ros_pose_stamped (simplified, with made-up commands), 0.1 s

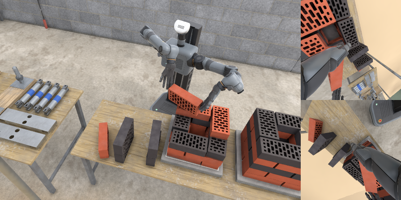R 587 169 512, 85 44 -28, -26 -12 -96, 28, tips 58 103 74, 33 143 96, 6 153 102, -22 145 96. L 607 418 531, 60 -79 -9, -8 -17 98, 28, tips 58 -103 74, 33 -143 96, 6 -153 101, -23 -151 87. Base. Camera 1574 632 1455, -60 -35 -72, -55 84 5
right_pose: {position: {x: 0.5871, y: 0.1689, z: 0.5121}, orientation: {x: -0.682, y: 0.421, z: -0.310, w: 0.512}}
right_gripper: {position: 0.0283}
right_thumb: {thumb_x: 0.0581, thumb_y: 0.1030, thumb_z: 0.0736}
right_index: {index_x: 0.0333, index_y: 0.1427, index_z: 0.0963}
right_middle: {middle_x: 0.0056, middle_y: 0.1529, middle_z: 0.1018}
right_ring: {ring_x: -0.0220, ring_y: 0.1453, ring_z: 0.0958}
left_pose: {position: {x: 0.6075, y: 0.4177, z: 0.5309}, orientation: {x: 0.717, y: 0.175, z: 0.269, w: 0.619}}
left_gripper: {position: 0.0281}
left_thumb: {thumb_x: 0.0580, thumb_y: -0.1030, thumb_z: 0.0739}
left_index: {index_x: 0.0333, index_y: -0.1425, index_z: 0.0963}
left_middle: {middle_x: 0.0056, middle_y: -0.1527, middle_z: 0.1013}
left_ring: {ring_x: -0.0227, ring_y: -0.1512, ring_z: 0.0873}
base: {forward: 0.0000, left: 0.0000, turn_left: 0.000}

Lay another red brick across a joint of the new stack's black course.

right_pose: {position: {x: 0.5907, y: 0.1754, z: 0.5207}, orientation: {x: -0.638, y: 0.455, z: -0.303, w: 0.542}}
right_gripper: {position: 0.0280}
right_thumb: {thumb_x: 0.0582, thumb_y: 0.1029, thumb_z: 0.0736}
right_index: {index_x: 0.0331, index_y: 0.1430, index_z: 0.0961}
right_middle: {middle_x: 0.0056, middle_y: 0.1528, middle_z: 0.1019}
right_ring: {ring_x: -0.0189, ring_y: 0.1165, ring_z: 0.1176}
left_pose: {position: {x: 0.6127, y: 0.3966, z: 0.5397}, orientation: {x: 0.683, y: 0.209, z: 0.258, w: 0.651}}
left_gripper: {position: 0.0283}
left_thumb: {thumb_x: 0.0580, thumb_y: -0.1029, thumb_z: 0.0740}
left_index: {index_x: 0.0333, index_y: -0.1418, index_z: 0.0971}
left_middle: {middle_x: 0.0056, middle_y: -0.1531, middle_z: 0.1018}
left_ring: {ring_x: -0.0192, ring_y: -0.1160, ring_z: 0.1181}
base: {forward: -0.0035, left: 0.0000, turn_left: 0.005}
